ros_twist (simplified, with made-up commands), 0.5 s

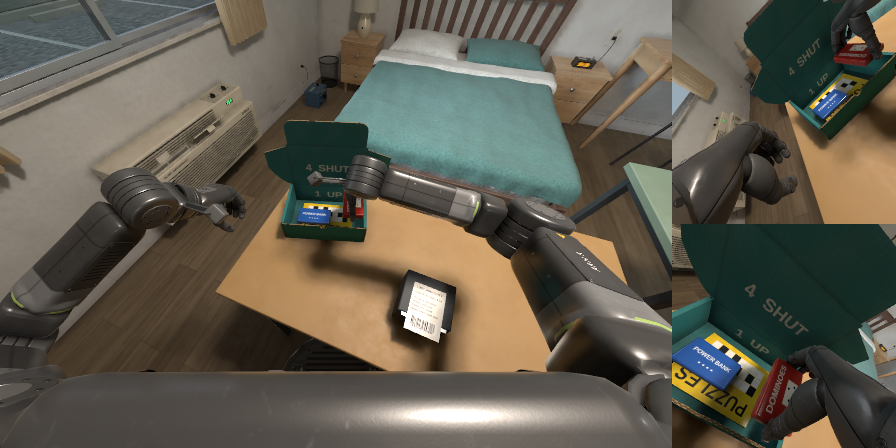R 496 -48 911, -1 0 -100, 100 -7 -1, 91, tips 14 -6 125, 21 101 126, 4 100 126, -12 100 122, -28 97 106. L 395 250 963, 1 1 -100, -97 26 -1, 26, tips 15 -27 124, 21 -68 125, 4 -67 125, -12 -68 121, -27 -70 109. Base. Head 0 54. Camera 73 1 1410, 57 0 -82, 0 -100 0

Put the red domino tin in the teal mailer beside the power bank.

right_twist: {linear: {x: 0.003, y: 0.039, z: -0.001}, angular: {x: 0.00, y: 0.00, z: 0.00}}
right_gripper: {position: 0.076}
right_thumb: {thumb_x: 0.000, thumb_y: 0.000, thumb_z: 0.000}
right_index: {index_x: 0.000, index_y: 0.000, index_z: 0.000}
right_middle: {middle_x: 0.000, middle_y: 0.000, middle_z: 0.000}
right_ring: {ring_x: 0.000, ring_y: 0.000, ring_z: 0.000}
right_little: {little_x: 0.000, little_y: 0.000, little_z: 0.000}
left_twist: {linear: {x: 0.000, y: -0.001, z: 0.000}, angular: {x: 0.00, y: 0.00, z: 0.00}}
left_gripper: {position: 0.026}
left_thumb: {thumb_x: 0.000, thumb_y: 0.000, thumb_z: 0.000}
left_index: {index_x: 0.000, index_y: 0.000, index_z: 0.000}
left_middle: {middle_x: 0.000, middle_y: 0.000, middle_z: 0.000}
left_ring: {ring_x: 0.000, ring_y: 0.000, ring_z: 0.000}
left_little: {little_x: 0.000, little_y: 0.000, little_z: 0.000}
cmd_vel: {linear: {x: 0.000, y: 0.000}, angular: {z: 0.000}}
head: {pan: 0.00, tilt: 0.00}
